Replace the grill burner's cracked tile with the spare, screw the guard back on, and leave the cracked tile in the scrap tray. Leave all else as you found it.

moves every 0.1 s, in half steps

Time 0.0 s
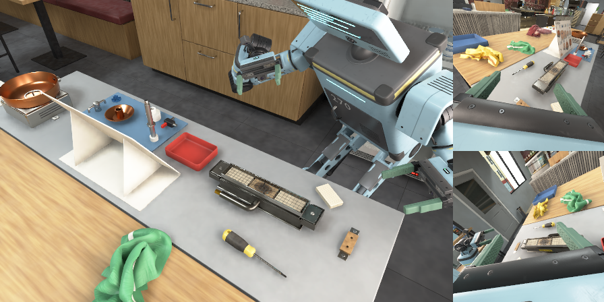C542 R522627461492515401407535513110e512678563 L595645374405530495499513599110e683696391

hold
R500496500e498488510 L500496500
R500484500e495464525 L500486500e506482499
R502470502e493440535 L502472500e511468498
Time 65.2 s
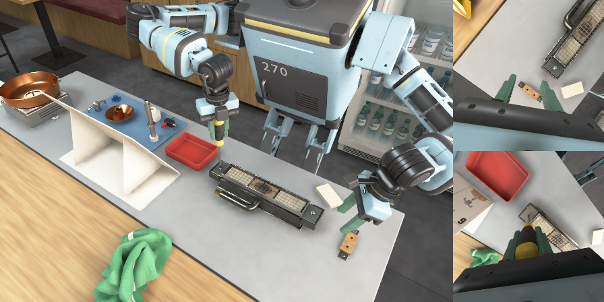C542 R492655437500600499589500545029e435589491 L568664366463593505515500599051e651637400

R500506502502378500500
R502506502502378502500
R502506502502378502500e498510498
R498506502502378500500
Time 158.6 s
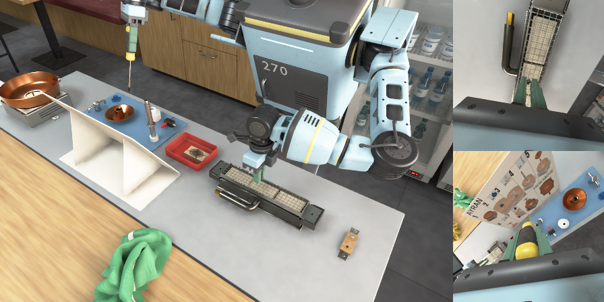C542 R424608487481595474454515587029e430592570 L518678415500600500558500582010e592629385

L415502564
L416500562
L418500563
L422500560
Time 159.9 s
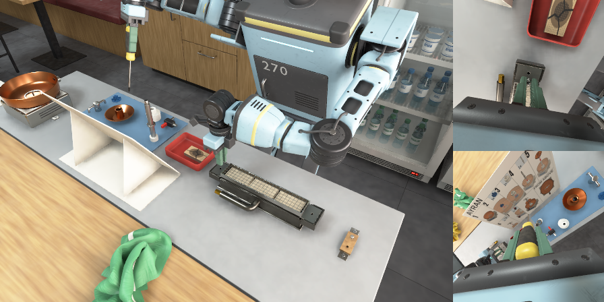C542 R424608487481595474454515587029e430592570 L492681435500600500558500582010e560631400

L496524501
L500518500
L500514500
L500510500
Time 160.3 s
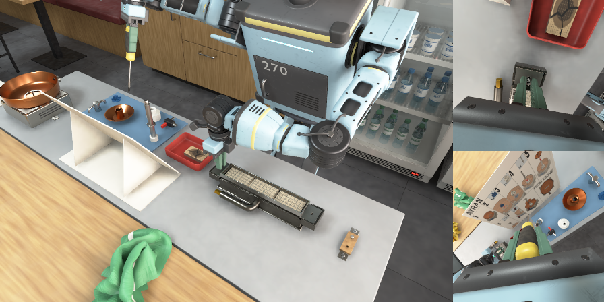C542 R424608487481595474454515587029e430592570 L492685435500600500558500582010e560633401

L500506500
L498502498
L496502497
L498500498
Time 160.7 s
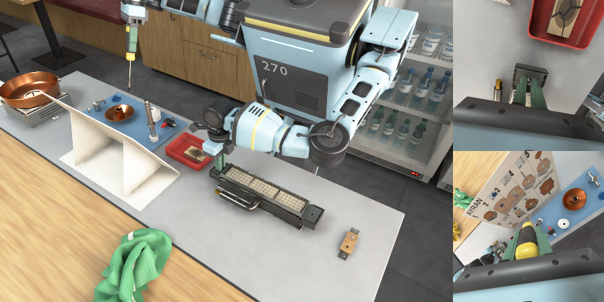C542 R424608487481595474454515587029e430592570 L491686435500600500558499582010e560633402

L503500496
L505500497
L504502501
L503502505498500500500
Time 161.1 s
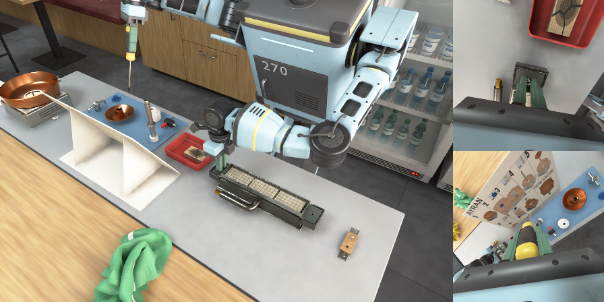C542 R424608487481595474454515587029e430592570 L492686435500600500558500582010e561633401

hold
L499500504
L497500504
L496500501
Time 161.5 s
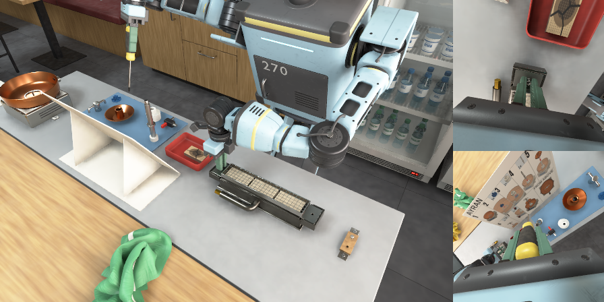C542 R424608487481595474454515587029e430592570 L492686436500600499558500582010e560633402

L494500499
L496500497
L499500496
L501502496
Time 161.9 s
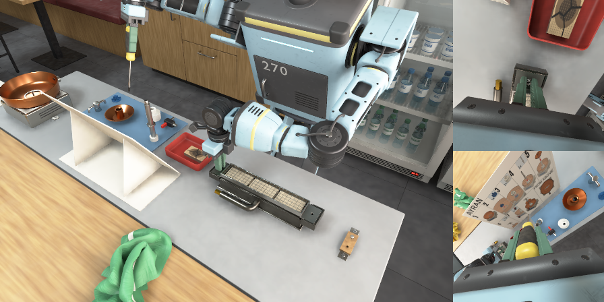C542 R424608487481595474454515587029e430592570 L491686435500600500558500582010e560633402

L503502496
L504502499
L506502501
L503504505
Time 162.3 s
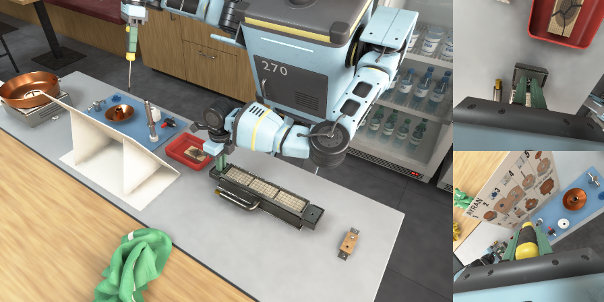C542 R424608487481595474454515587029e430592570 L492686435500600499558500582010e561633401

L499504504
L497504504
L496502501
L498500500
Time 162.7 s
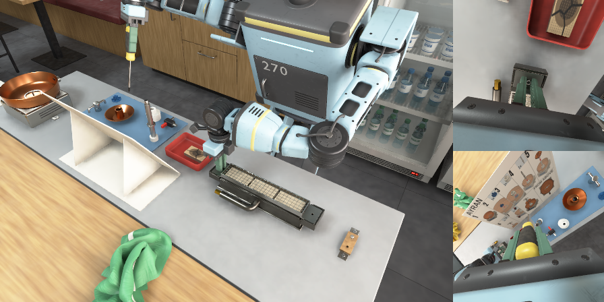C542 R424608487481595474454515587029e430592570 L492687435501600499558500582010e560634402

L498500498
hold
L500502498
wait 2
L500502498500500500514
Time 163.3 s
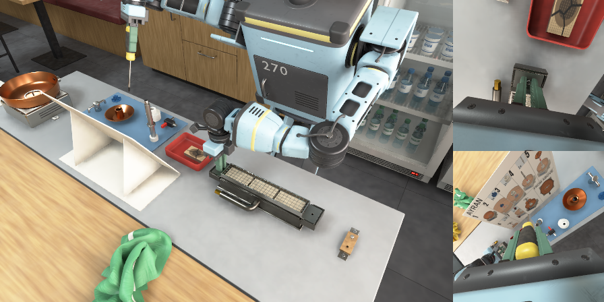C542 R424608487481595474454515587029e430592570 L492687435500600500558500582010e560634402

hold
hold
hold
L504488499
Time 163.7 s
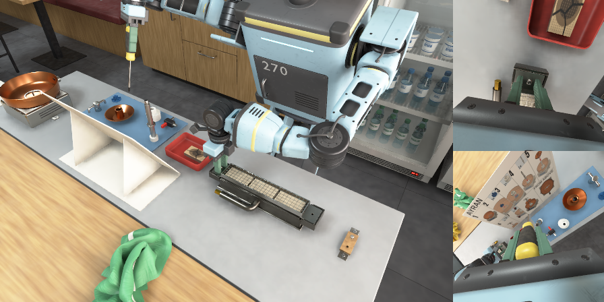C542 R424608487481595474454515587029e430592570 L492687435500600500558500582024e561634402

L512468492
L533460476
L564470458
L587486446
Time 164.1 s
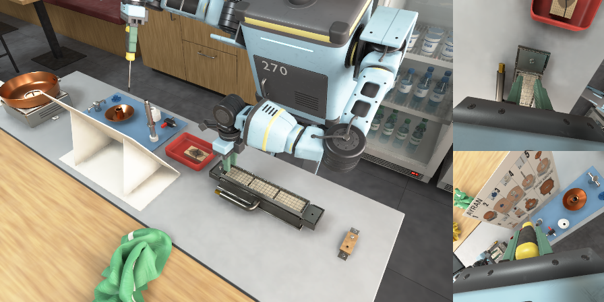C542 R424608487481595474454515587029e430592570 L502680429500600499558500582024e568631396

L592494441
L592498441500500500503
L592500441
L591502443
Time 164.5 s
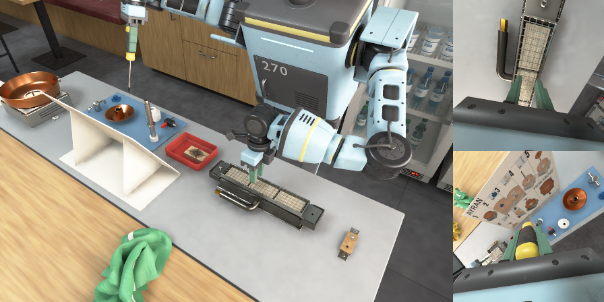C542 R424608487481595474454515587029e430592570 L522680416499600499558501582027e589630386

L592502441
L592500441
L592500441
L590500441
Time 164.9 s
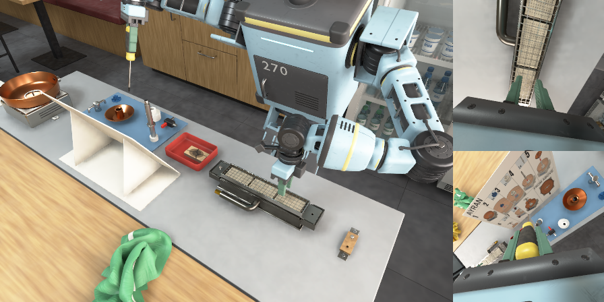C542 R424608487481595474454515587029e430592570 L542680403500600499558501582027e613627383

L590500441
L592500441500500498503
L592500441
L592502441
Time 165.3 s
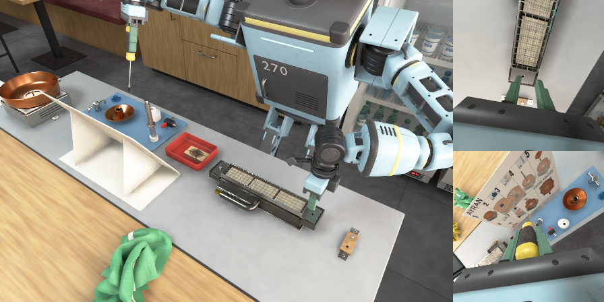C542 R424608487481595474454515587029e430592570 L561680391500600499558500582030e635622386

L592506441
L587516444500500500496
L585532446
L569540455500500500495
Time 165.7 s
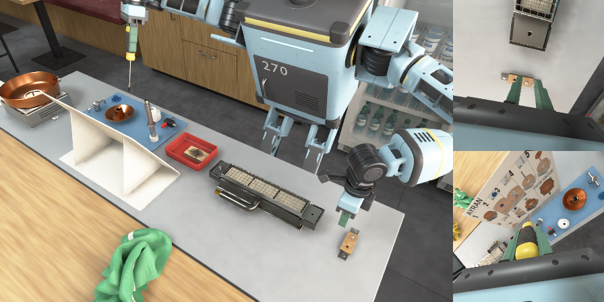C542 R424608487481595474454515587029e430592570 L580685379500600500558500582024e652616393

L550538467
L528524481
L512510492
hold
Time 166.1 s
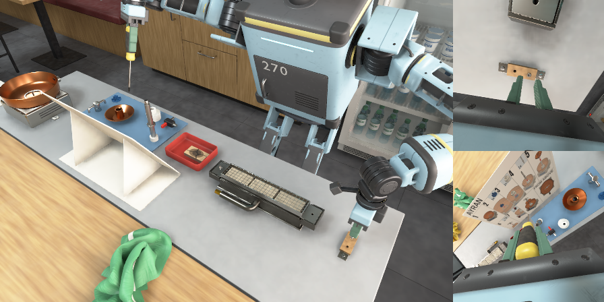C542 R424608487481595474454515587029e430592570 L585689375500600499558500582024e657616396

hold
hold
hold
L500516502
L500530502502498500500
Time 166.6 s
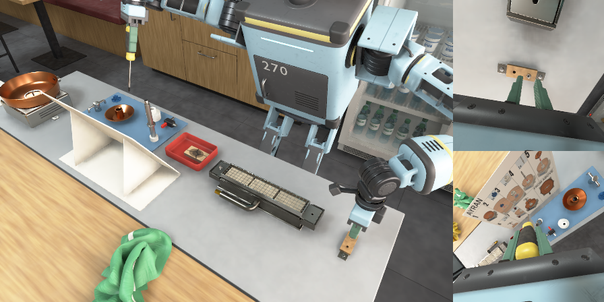C542 R424608487481595474454515587029e430592570 L585691376500600500558500582024e656616396

L500534502
L500528500500500500497
L500524502
L500518500e495502497
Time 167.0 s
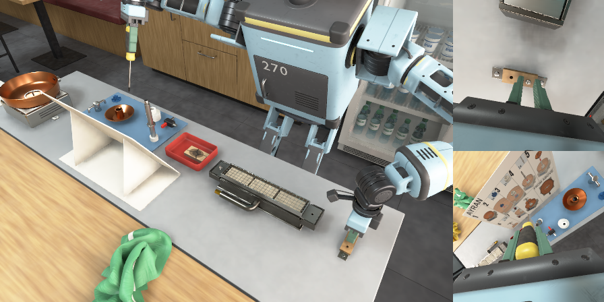C542 R424608487481595474454515587029e430592570 L585697376500600500558500582021e655619396

L500510500e498498498
Le498498498
hold
L500504500500500500479
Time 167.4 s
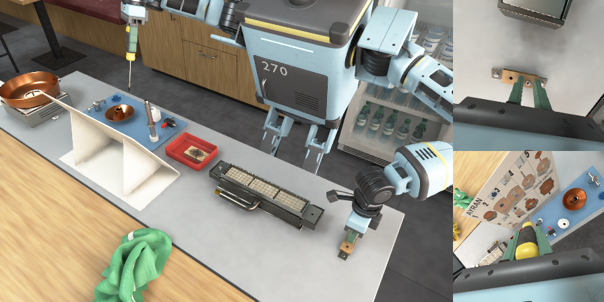C542 R424608487481595474454515587029e430592570 L585697376500600500558500582021e655618395

hold
hold
hold
hold
hold
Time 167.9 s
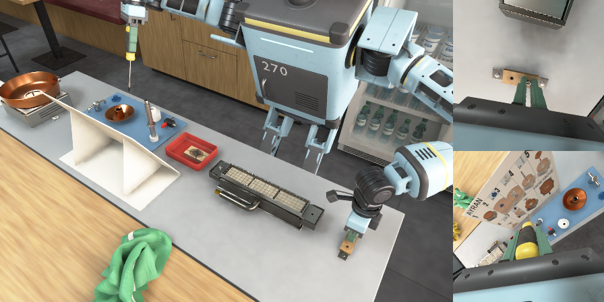C542 R424608487481595474454515587029e430592570 L585697376500600499558501582010e655618395

L500482502
L497458504
L486430507
L473418513
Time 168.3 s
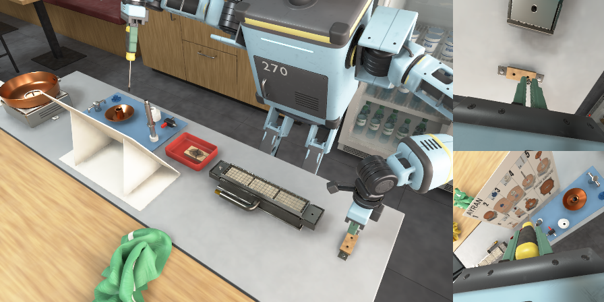C542 R424608487481595474454515587029e430592570 L583687377500600500557501582010e656616395

L450426522
L430446533
L416470542
L414492541e422520463
